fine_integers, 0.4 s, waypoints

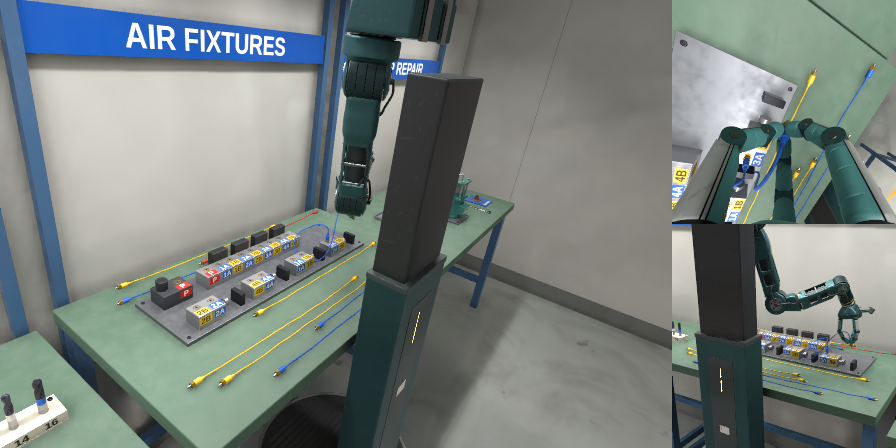R 273 -339 144, -15 -16 -98, -98 11 14, 6, tips 0 -9 151, 9 5 150, -12 7 151. Base. Camera -462 875 730, 50 -76 -41, -80 -59 12
27308,-33868,14360,19616,-21602,220,599,0,-924,15051,912,526,15041,-1222,706,15149,0,0,0

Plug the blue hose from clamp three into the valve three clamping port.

33839,-23706,18596,24628,-18312,-797,3262,0,1776,13151,-2488,-1274,11941,2478,-1394,11749,16,0,-1
